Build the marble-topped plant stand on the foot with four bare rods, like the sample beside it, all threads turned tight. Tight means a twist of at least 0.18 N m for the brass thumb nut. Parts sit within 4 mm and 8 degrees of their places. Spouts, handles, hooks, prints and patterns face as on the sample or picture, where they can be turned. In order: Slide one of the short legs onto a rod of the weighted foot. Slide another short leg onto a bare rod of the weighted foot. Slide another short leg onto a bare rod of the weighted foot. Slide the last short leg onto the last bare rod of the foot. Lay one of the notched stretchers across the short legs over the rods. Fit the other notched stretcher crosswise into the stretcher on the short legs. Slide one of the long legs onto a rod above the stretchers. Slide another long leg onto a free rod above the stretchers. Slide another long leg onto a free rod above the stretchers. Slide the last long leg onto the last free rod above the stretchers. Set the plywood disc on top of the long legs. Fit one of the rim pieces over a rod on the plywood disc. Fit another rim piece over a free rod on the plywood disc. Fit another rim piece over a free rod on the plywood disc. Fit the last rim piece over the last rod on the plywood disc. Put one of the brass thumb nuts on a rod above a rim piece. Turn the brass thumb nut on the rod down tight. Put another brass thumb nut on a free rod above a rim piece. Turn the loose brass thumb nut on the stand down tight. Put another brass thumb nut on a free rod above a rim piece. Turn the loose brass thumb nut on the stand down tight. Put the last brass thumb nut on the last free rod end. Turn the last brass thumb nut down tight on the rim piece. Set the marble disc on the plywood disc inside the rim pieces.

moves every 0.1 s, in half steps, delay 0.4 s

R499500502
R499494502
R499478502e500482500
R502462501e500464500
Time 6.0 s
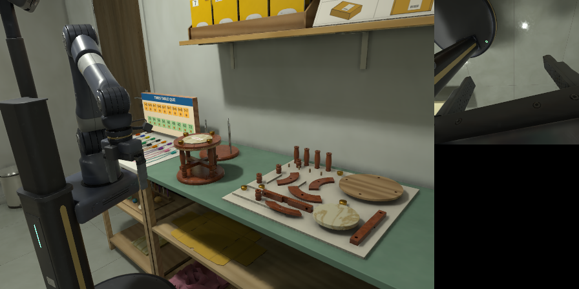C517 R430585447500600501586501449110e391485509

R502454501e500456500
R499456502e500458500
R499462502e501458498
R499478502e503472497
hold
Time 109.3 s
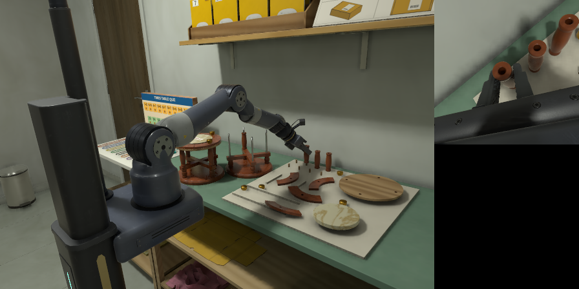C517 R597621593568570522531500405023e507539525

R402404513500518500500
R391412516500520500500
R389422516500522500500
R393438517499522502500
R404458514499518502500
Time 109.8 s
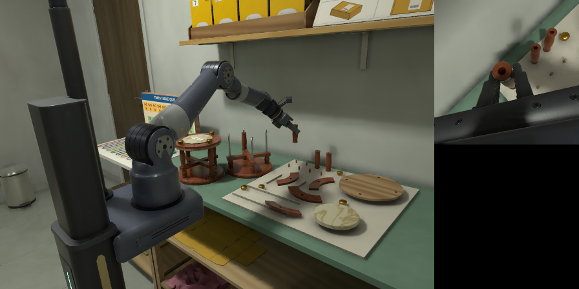C517 R579594596570570514520500402023e493517525

R433482508500512500500
R464504502500508500500
R487508499
hold
hold
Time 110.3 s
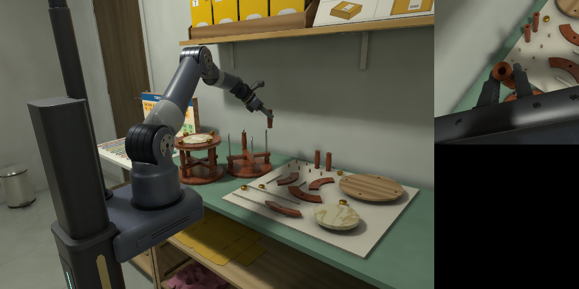C517 R553581600572570502503499400023e478508527

hold
R501502498501500498500
R501506498500500496500
R499510497
R499510497
R499510497
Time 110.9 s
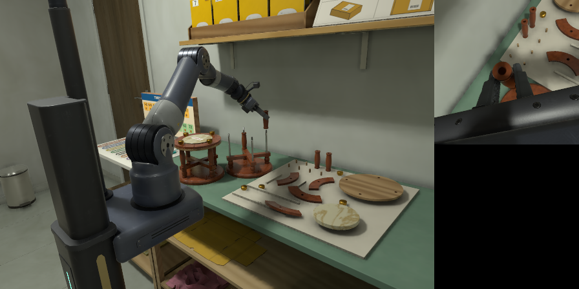C517 R552582600572570501502500400023e478508528

R499510497
R499508497
R499508497
R500510496
R500510496
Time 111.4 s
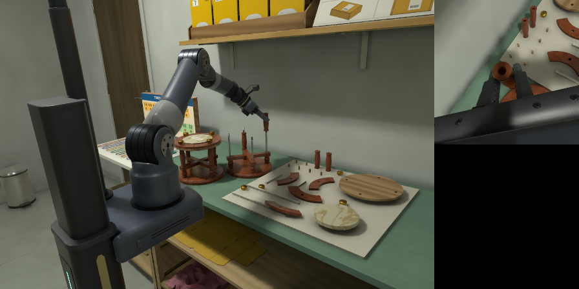C517 R552585600573569501502499400023e478510529

R501506498
hold
R499500497
hold
hold
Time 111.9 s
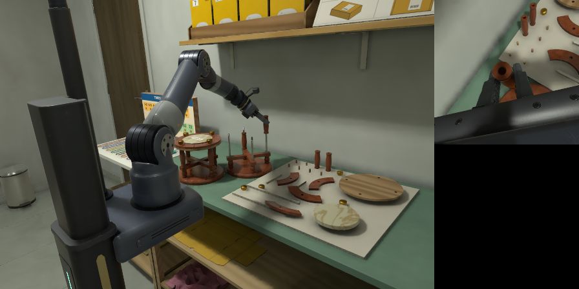C517 R552588600573569501502499400023e478511530

R501512498
R501530498
R499552497
R499566497
R499574497
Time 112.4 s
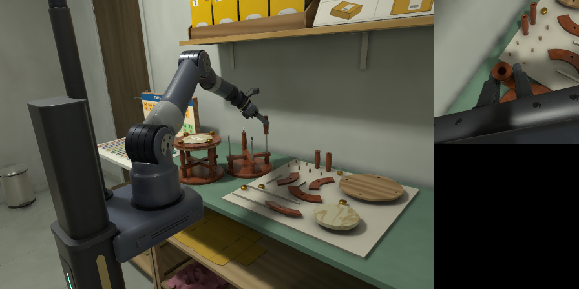C517 R552590600573569501502499400023e478511530

R499570497
R499550497
R499532497
R499516497
R499506497502500501516
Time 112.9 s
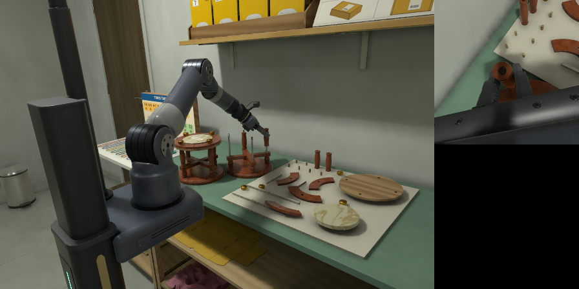C517 R552607600573569501502499400023e480520535

hold
hold
hold
hold
hold
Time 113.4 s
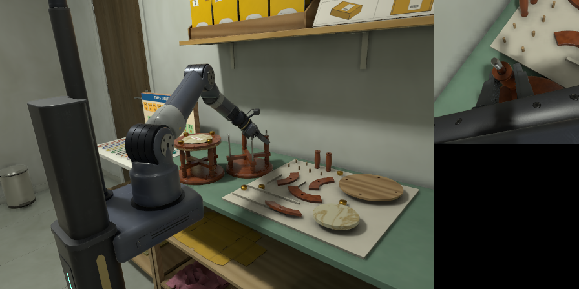C517 R552612600573569501502500400033e481523536

R499482497
R499464497
R499440497
R502428497
R506432494
R513450489500498500500
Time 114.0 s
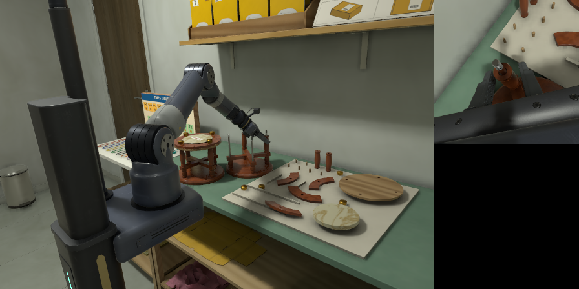C517 R552607600572569501502500400039e480521535

R537476475500496500500
R561500462500492500503
R582524450500490500500
R595538444500488500500
R599550444499488502500
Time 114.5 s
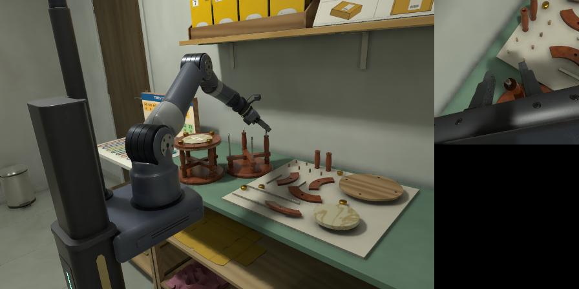C517 R556594598572569502503500400039e481513530

R598556446499490502500
R589556454500490500500
R578552464500492500500
R556540479
R534524490501498498500
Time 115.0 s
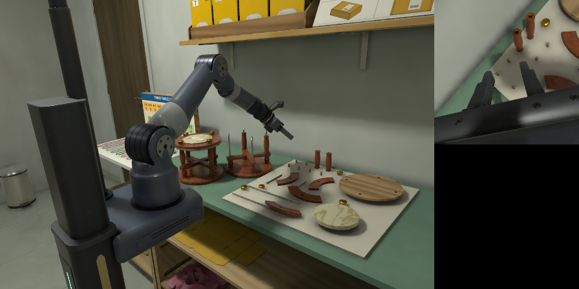C517 R580606585571570509513499401042e496517523

R514510496501498498500
hold
hold
hold
R512512500
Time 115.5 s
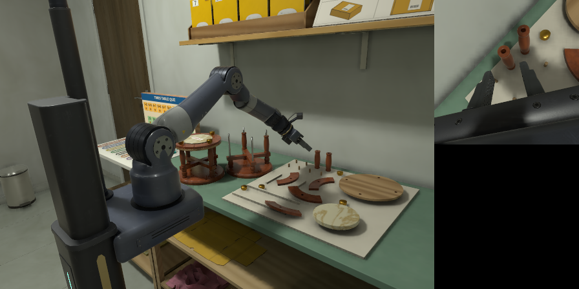C517 R594615580571570512518499402042e505526521

R526524503
R536536505
R538536506
R535536504
R532530505
R526522503
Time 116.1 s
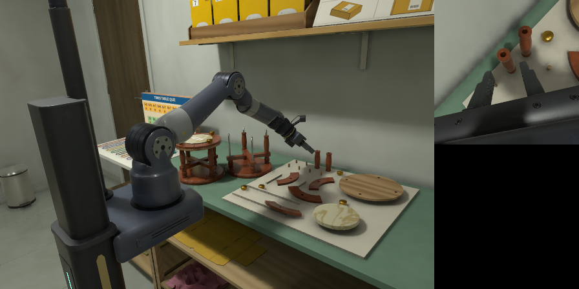C517 R599620581571570512518499402042e508534522

R520518502
R510510499
hold
hold
R498498499500500500460
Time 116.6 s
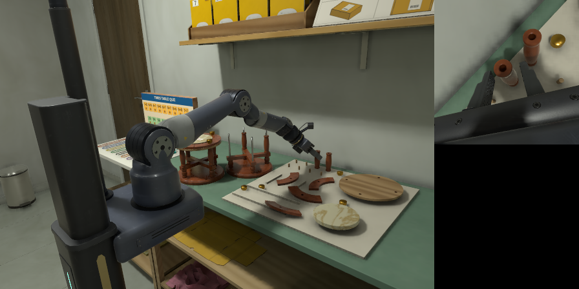C517 R607628582571570512517499402042e512548523

R498498499500500500460
R498498499500500500461
hold
hold
hold
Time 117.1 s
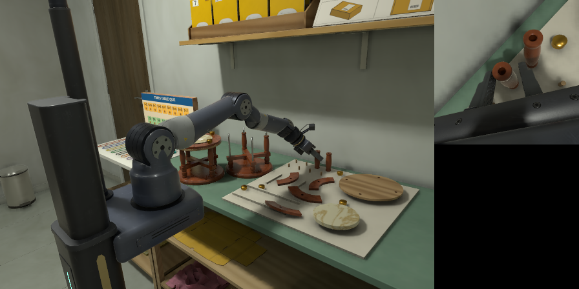C517 R607629582571570512518499402030e512549522

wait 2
R499482497
R499464497
R495442497502502501500
R486428496502506501500
R457416494500518500500
R428410488498530499500
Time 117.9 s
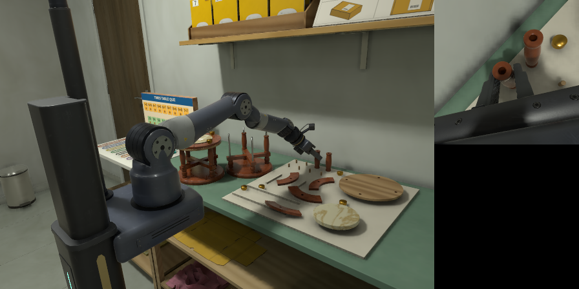C517 R607626582571570512518499402024e511546522

R407414485498540499500
R396422484499546502500
R387430483499548502500
R383436483500550500500
R376440483500552500500
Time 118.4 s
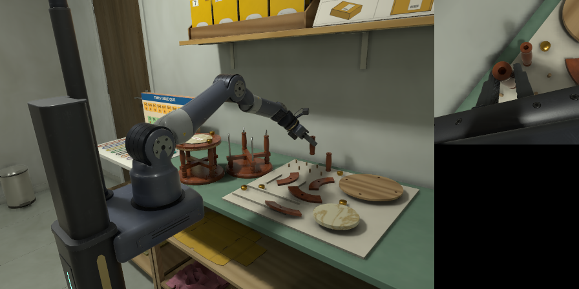C517 R596606581572569501502500400024e502526524

R376448483499554502500
R372452481499556502500
R371458483498554499500
R379468485498550499500
R394480487499544502500
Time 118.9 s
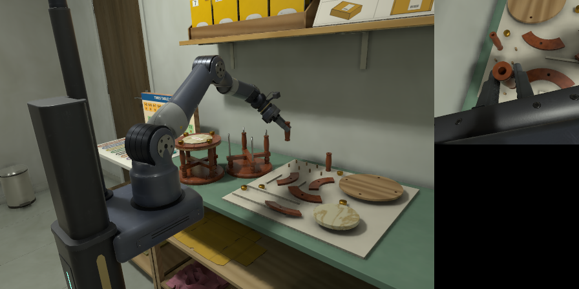C517 R562587577563570467454500411024e486514528

R428496488499532502500
R458508492500518500500
R482508494500508500500
R493502496
R499500497
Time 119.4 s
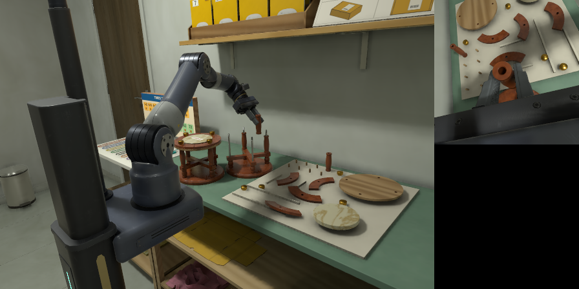C517 R535580574546569445424499436024e477513532

hold
hold
hold
hold
R500498496
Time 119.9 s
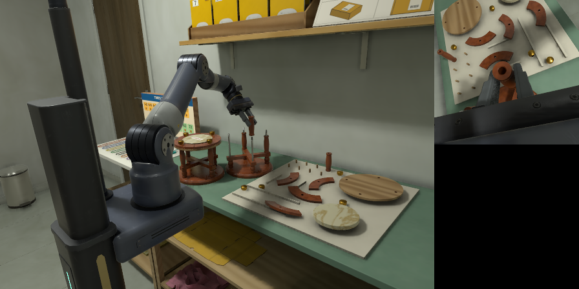C517 R531581573543569442420499440024e476514533

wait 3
R502500497
R502504497
R502508497499500502500
R499510497
R499510497
R499508497
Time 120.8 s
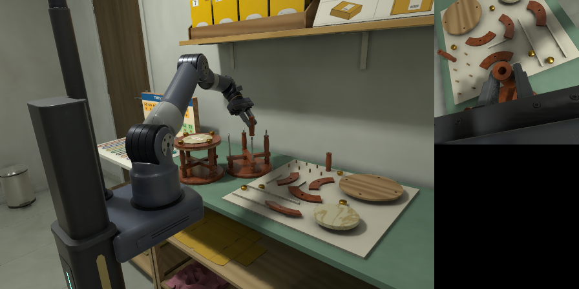C517 R532582573543569442420499440024e476514533

R499510497
R499510497
R499510497
R500510496
R500510496
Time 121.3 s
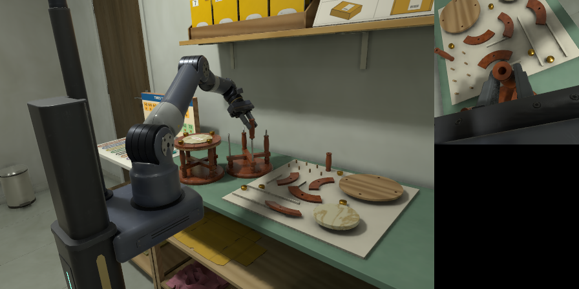C517 R532585573543569442420498440024e477516533

hold
hold
hold
R501512498
R501530498
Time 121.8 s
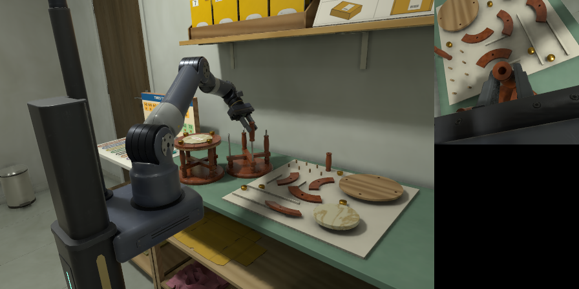C517 R532588573543569442420498440024e477517534

R499554497
R499570497
R499574497
R499568497
R500552496
R500534496
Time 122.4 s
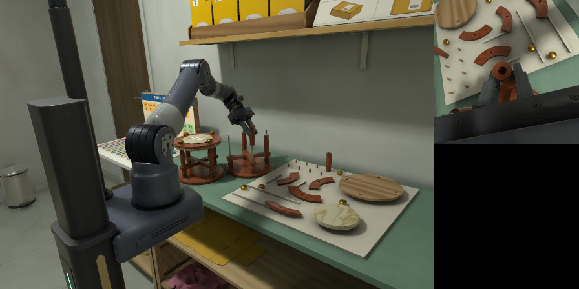C517 R532596573543569441420498440024e478522536

R499516497
R499506497500500500515
hold
hold
hold
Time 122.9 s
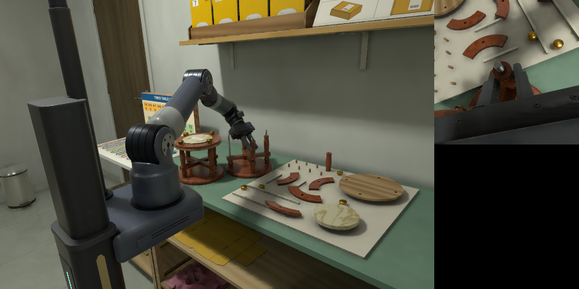C517 R532611573543569442420499440024e479529539

hold
hold
R501484498
R503464495500496500500
R515440486502482501500
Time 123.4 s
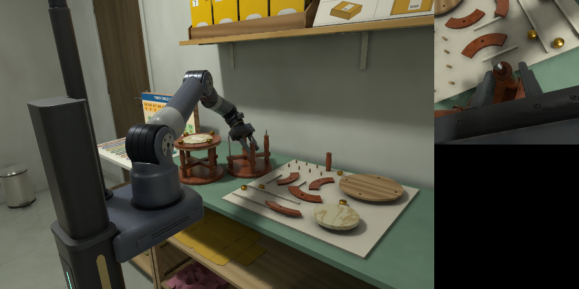C517 R532611573543569441420498440039e479529539

R529420473502466504503
R548408461503448506500
R566408455503434506500
R582418455502426508500
R590430460502422508500
R600456468502424508500
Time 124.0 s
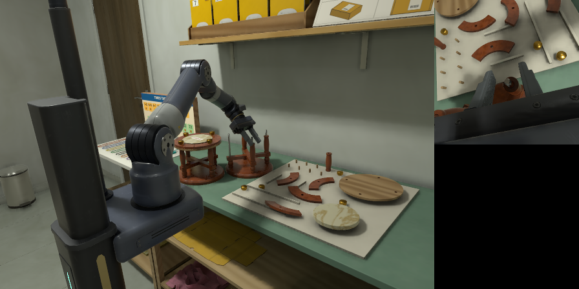C517 R538595568554571454437497422042e477509529

R609480475502426508500
R615510488503434506500
R614534499503442506500
R610558510502454504500
R603574518502468501500
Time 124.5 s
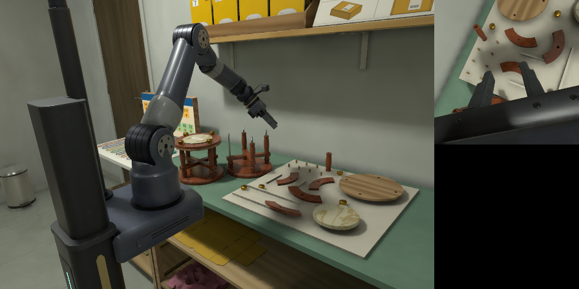C517 R560581559564576494495497400042e482489504

R594586525502478501500
R585590529501484503500
R572586528502490501500
R559578525502494501500
R541560521
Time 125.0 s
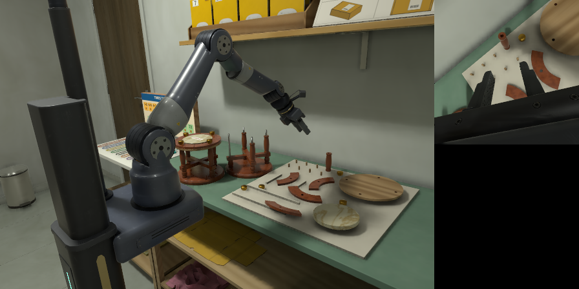C517 R589594561557579522537499407042e503503504

R528544516500498500500
R512522507
R502508501
hold
hold
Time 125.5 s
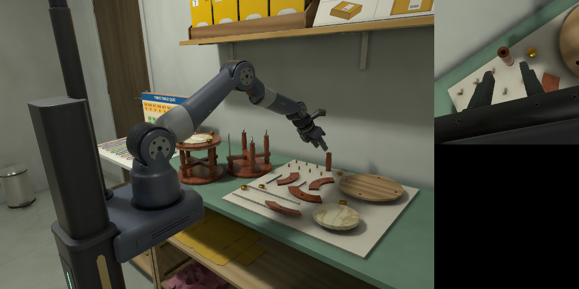C517 R606614567555579527544500410042e515525509

hold
hold
R499498502
hold
R497498501
hold
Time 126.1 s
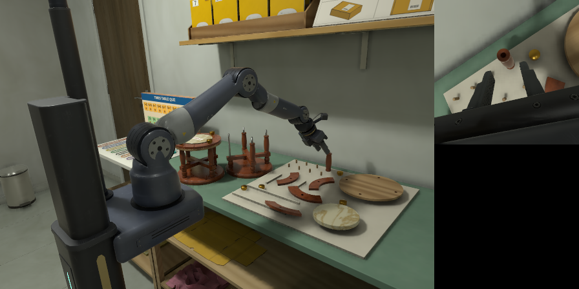C517 R607616568555579527544500410042e516527509

hold
hold
R508510502
R517524507
R525536510
R528538512
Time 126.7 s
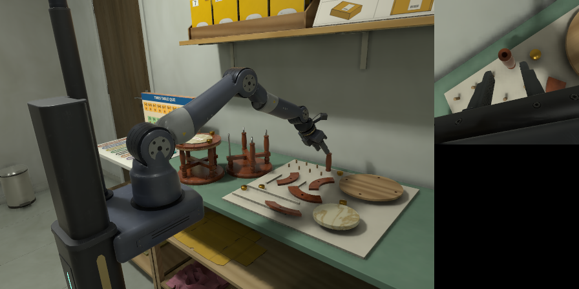C517 R607616569555579527544500410042e515527509

R525536510
R520528509
R517522507
R513518505
R508510502
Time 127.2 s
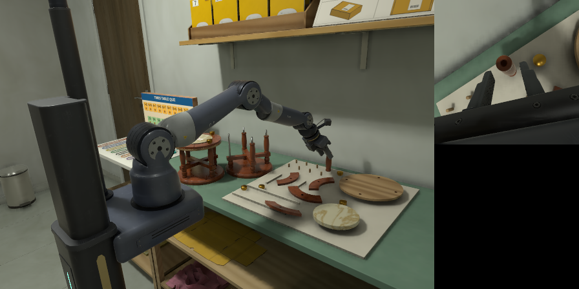C517 R613625572554580527544500410042e519541511

hold
hold
R498496499500500500460
R498498499500500500460
R498498499500500500460
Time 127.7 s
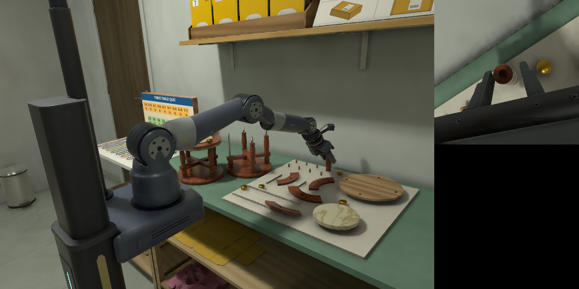C517 R616629573555579527544500410042e521550512

hold
hold
hold
hold
hold
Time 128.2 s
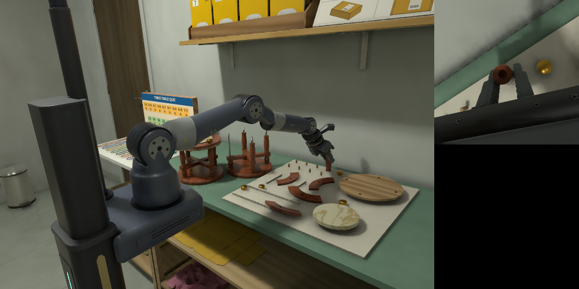C517 R616629573554580527544500410024e521550512

R498480499
R497460498
R490440501501494498500
R476430505500486500500
R448424514500468500500
R421428521500448500500
R407436525500438500500
